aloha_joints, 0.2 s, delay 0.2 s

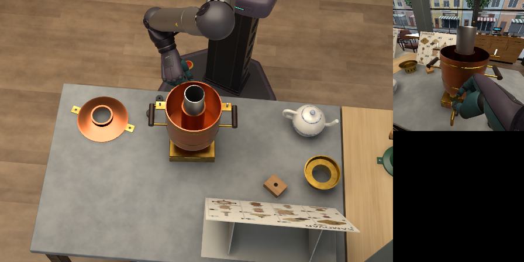R joints -17 77 -43 126 -58 -98 54, 377 37 948, -10 56 -82, 94 33 11, 0, tips 16 36 124, 16 56 126, 7 45 63, -10 43 56, -22 42 51. Torso joints 852. Base. Camera 1236 417 2571, -40 -16 -90, -44 90 3
[-0.299, 1.345, -0.747, 2.200, -1.010, -1.705, 0.948, 0.00, 0.016, 0.036, 0.124, 0.016, 0.056, 0.126, 0.007, 0.045, 0.063, -0.010, 0.043, 0.056, -0.022, 0.042, 0.051, 0.852, 0.000, 0.000, 0.000]

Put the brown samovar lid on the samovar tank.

[-0.301, 1.343, -0.746, 2.201, -1.009, -1.704, 0.948, 0.05, 0.016, 0.033, 0.124, 0.016, 0.060, 0.125, 0.007, 0.044, 0.066, -0.010, 0.041, 0.059, -0.022, 0.041, 0.053, 0.852, 0.000, 0.000, 0.000]
